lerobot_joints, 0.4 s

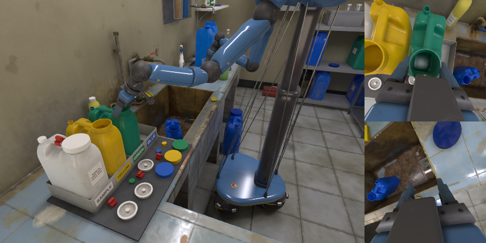R joints 12 1 127 5 -107 7, 471 -282 555, 36 1 -93, -27 -96 -11, 60. L joints 50 47 59 25 -84 -48, 591 683 611, 56 0 -83, 1 -100 0, 76. Torso joints 826. Base. Camera 49 1306 1039, 32 -78 -53, -93 -37 -1
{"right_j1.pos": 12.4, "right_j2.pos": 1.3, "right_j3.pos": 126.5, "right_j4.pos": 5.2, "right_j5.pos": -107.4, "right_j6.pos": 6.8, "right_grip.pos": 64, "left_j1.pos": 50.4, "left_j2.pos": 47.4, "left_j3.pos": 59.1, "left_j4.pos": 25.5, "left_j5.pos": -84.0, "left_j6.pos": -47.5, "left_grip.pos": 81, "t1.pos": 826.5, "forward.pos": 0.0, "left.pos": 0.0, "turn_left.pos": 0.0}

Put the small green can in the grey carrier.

{"right_j1.pos": 12.4, "right_j2.pos": 1.3, "right_j3.pos": 126.5, "right_j4.pos": 5.2, "right_j5.pos": -107.4, "right_j6.pos": 6.8, "right_grip.pos": 64, "left_j1.pos": 50.4, "left_j2.pos": 47.7, "left_j3.pos": 58.5, "left_j4.pos": 25.5, "left_j5.pos": -84.2, "left_j6.pos": -47.4, "left_grip.pos": 100, "t1.pos": 826.5, "forward.pos": 0.0, "left.pos": 0.1, "turn_left.pos": 0.0}
